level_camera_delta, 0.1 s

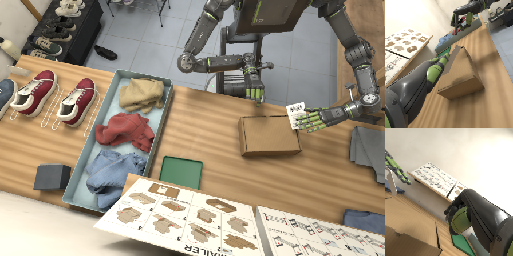R 283 884 434, 5 56 -83, 3 -83 -55, 0, tips 21 44 81, 17 47 124, 6 43 74, -10 40 66, -22 39 60. L 533 931 366, -31 95 -7, 93 32 18, 29, tips 57 -103 74, 27 -142 99, 5 -153 102, -18 -144 99, -40 -123 85. Base. Camera 1078, -1 94 34, 100 1 0

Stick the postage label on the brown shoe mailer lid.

R500500500500500500500t500500500i500501500m500500500r500500500l500500500 L474502484498502499499t498499500i500498497m500500500r500499498l500500500
